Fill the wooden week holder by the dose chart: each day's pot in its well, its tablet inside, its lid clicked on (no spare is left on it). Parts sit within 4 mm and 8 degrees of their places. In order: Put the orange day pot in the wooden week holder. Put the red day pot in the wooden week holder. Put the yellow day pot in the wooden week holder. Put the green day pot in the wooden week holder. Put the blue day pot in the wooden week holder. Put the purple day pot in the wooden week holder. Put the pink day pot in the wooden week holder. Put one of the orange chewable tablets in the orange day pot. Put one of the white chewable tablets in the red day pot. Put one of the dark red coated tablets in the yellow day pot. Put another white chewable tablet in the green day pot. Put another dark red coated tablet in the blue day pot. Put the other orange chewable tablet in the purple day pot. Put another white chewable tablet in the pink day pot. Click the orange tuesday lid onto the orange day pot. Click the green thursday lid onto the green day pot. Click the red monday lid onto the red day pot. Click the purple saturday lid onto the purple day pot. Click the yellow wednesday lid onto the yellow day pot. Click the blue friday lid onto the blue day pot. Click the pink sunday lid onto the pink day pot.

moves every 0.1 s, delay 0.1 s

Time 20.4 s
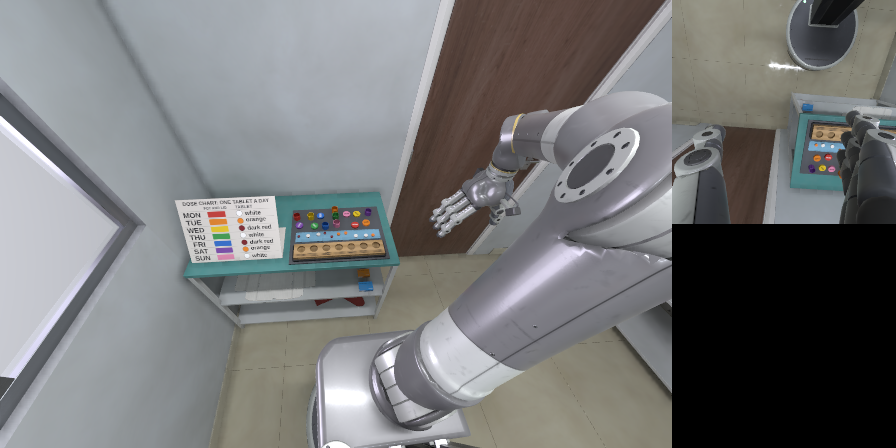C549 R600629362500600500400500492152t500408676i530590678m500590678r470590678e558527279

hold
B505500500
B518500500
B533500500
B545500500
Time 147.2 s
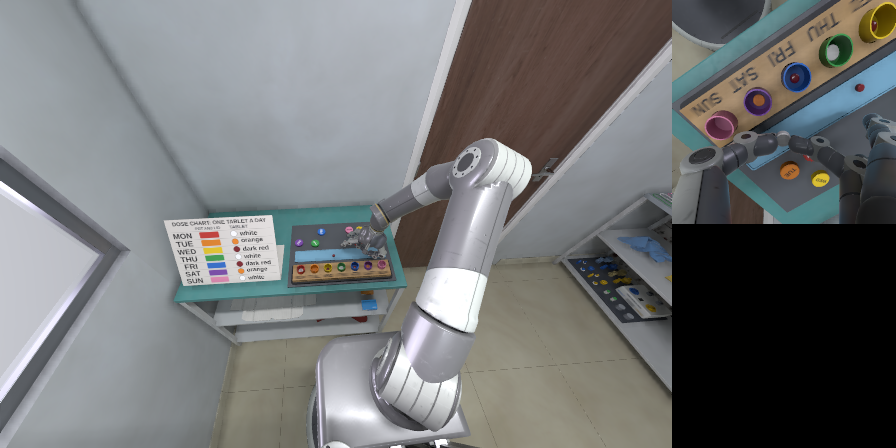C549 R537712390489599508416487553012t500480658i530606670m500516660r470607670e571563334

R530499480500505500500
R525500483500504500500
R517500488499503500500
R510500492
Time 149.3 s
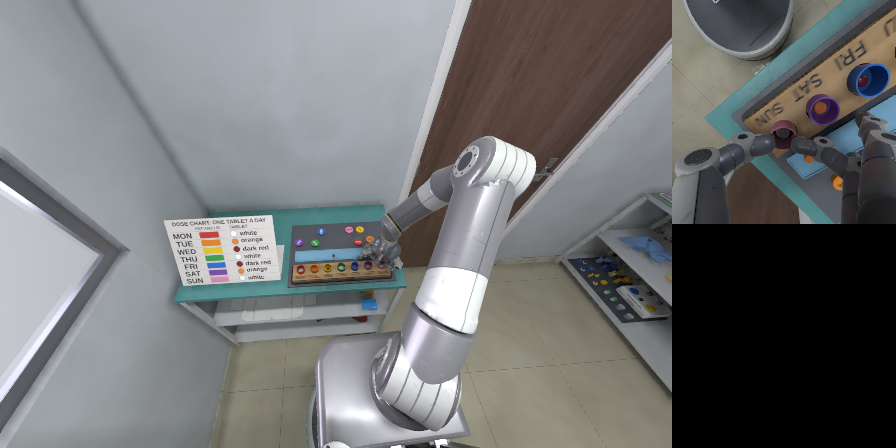C549 R552718379500600501420500560020t500477657i530603673m500520659r470603672e570562334

R501492501t500498500i500511492m500503500r500513490
R503488504t500501500i500508493m500499500r500509493
R506487508t500502500i500505495m500498500r500506495
R508489511
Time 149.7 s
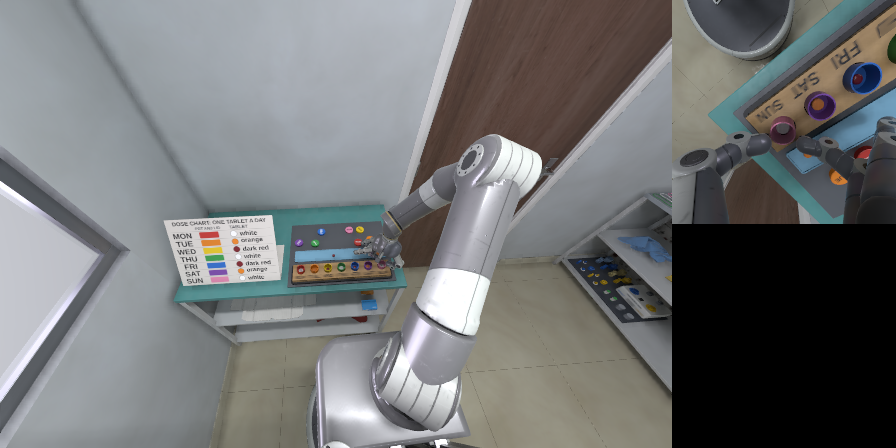C549 R552714380500600501420500560029t500473658i530620661m500525660r470622660e570561332

R509493513r500501499
R508496511t500501500i500502499m500499500
R505498507r500501499
hold
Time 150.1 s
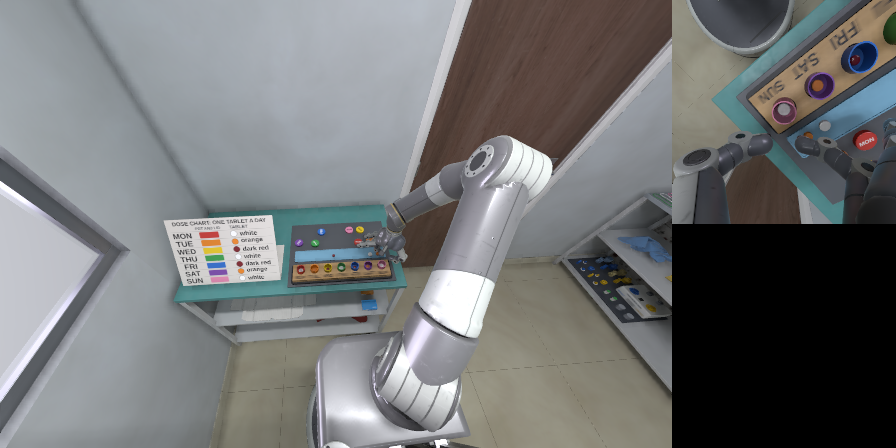C549 R556711385500600500420500560025t500474658i530624657m500523660r470624657e573561330

hold
hold
R499500502500504500500t500492500m500509500
R497501506500508500500t500490500m500510500
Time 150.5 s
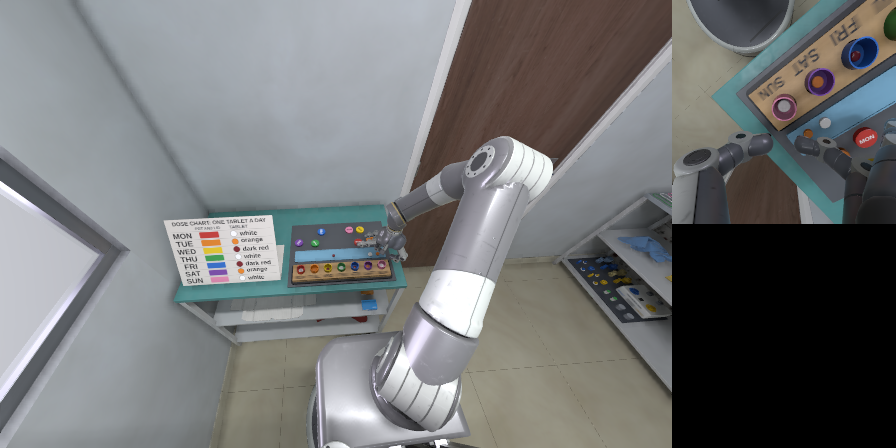C549 R556711385500600500420500561025t500475658i530625657m500523660r470625657e573561330

R495503512500514500500m500509500
R493504516500521501500
R492505521501526501500
R492506524501529501500
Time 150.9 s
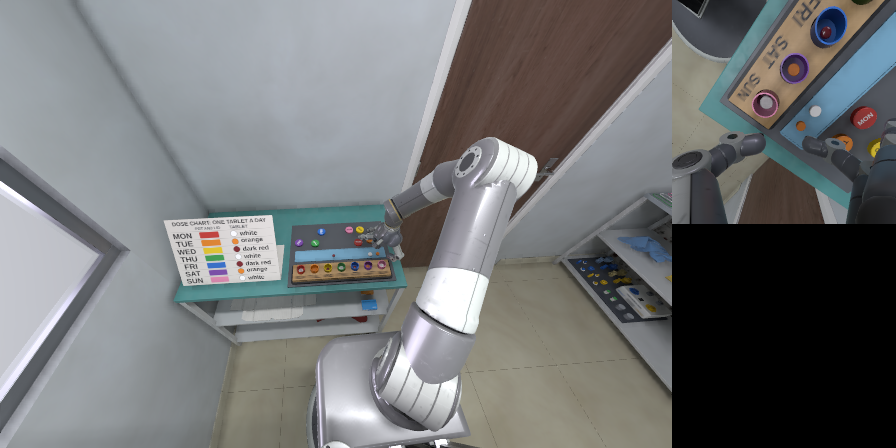C549 R554712391499600500439499579044t500466658i530625657m500533660r470625657e571563334

R491506524501530500500
R490506524501530500500
R490505525502530500500
R491506524502531500500
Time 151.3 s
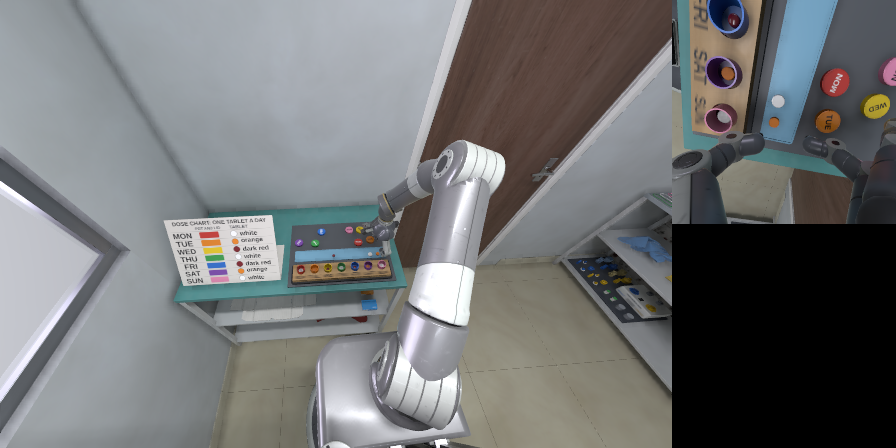C549 R550715403500600502482498598045t500465658i530625657m500533660r470625657e564568340

R491506524502530500500
R490506524502529500500e483512512
R491505522502527500500
R493504519501523499500
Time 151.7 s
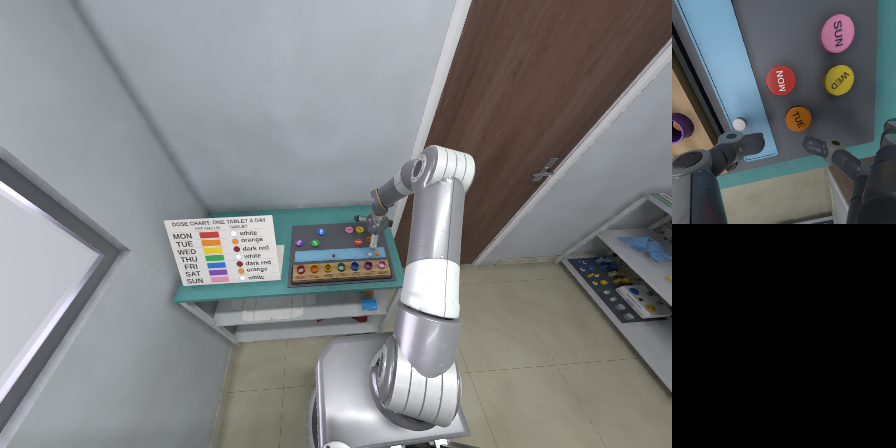C549 R546718413501600504529496596045t500465658i530625657m500533660r470625657e555573346

R495503513501516499500
R496502507501509500500
R499501503501504500500
hold
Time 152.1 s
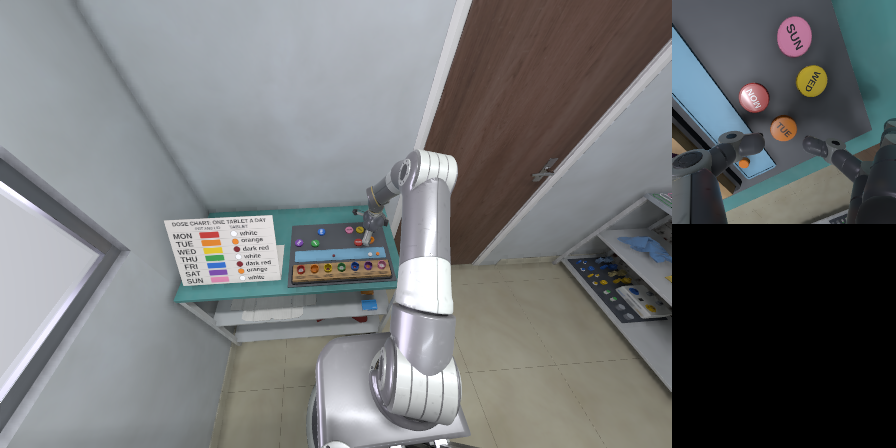C549 R544719418502600504549495587045t500465658i530625657m500533660r470625657e550577349

hold
hold
hold
R500507500
R499515501t500502500m500496500
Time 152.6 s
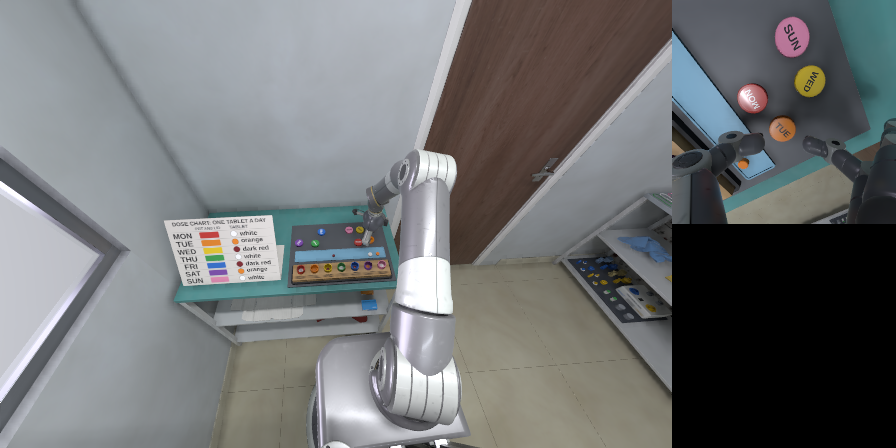C549 R544719419503600504549495587045t500465658i530625657m500533660r470625657e549577350

R499516501t500503500m500495500
R500512500m500495500
R500506500t500506500m500495500
R500503500m500495500
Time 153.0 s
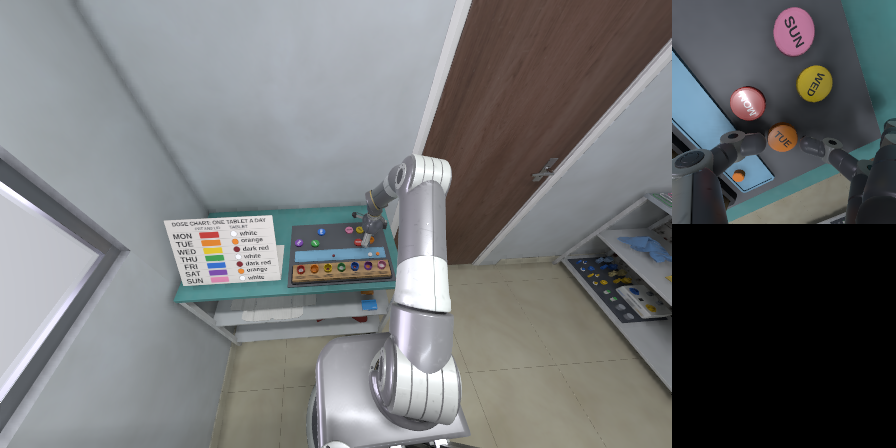C549 R544725419503600504549495587039t500467658i530625657m500529660r470625657e549581352

Rt500505500m500495500
Rt500499500m500499500
Rt500502499i500498502m500495498r500498502
Ri500496503r500495504
R500500499t500503499i500496503m500494498r500494505
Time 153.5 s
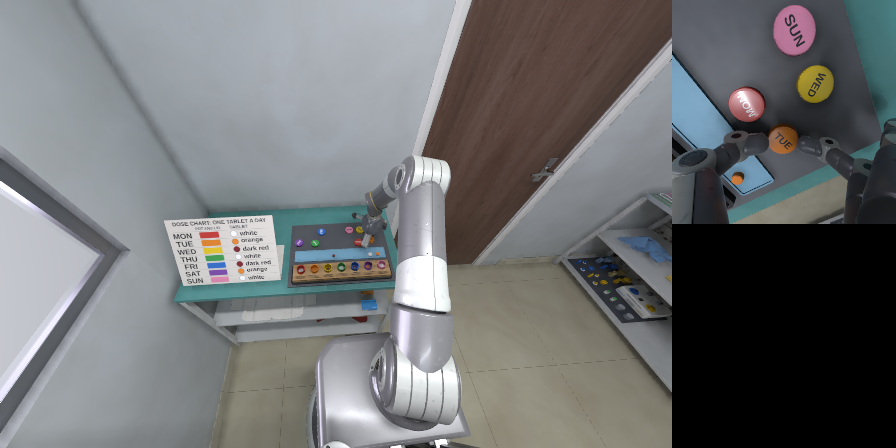C549 R544726419503600505549495587033t500470658i530625657m500526660r470624657e549582352

R500496499i500497503r500494505
R499490499i500495504r500496504
R493480495t500504498i500494505m500493497r500496503
R486473490t500505498i500495503m500492497r500496503
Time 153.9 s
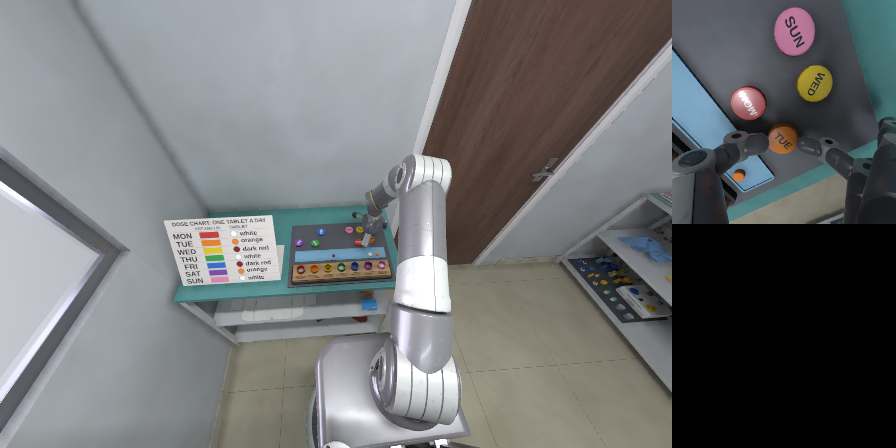C549 R544724419503600505549495587032t500470658i530620661m500525660r470618662e549580351

R476473484i500496503m500491497r500499501
R468477478t500506498i500496503m500490496r500496502
R463485474t500507497i500495503m500489495r500497502
R461492473
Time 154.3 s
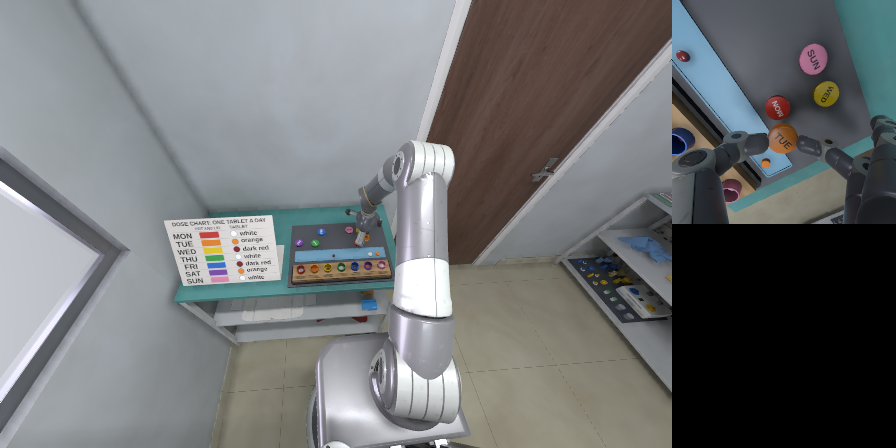C549 R534713412503600505549494587032t500470658i530614666m500525661r470615665e543568345

R460497473t500508497i500496503m500488495r500496503e479488491
R459500472i500497502m500487494r500495503
R460501471
R460500472t500509496i500496502m500485493r500497502
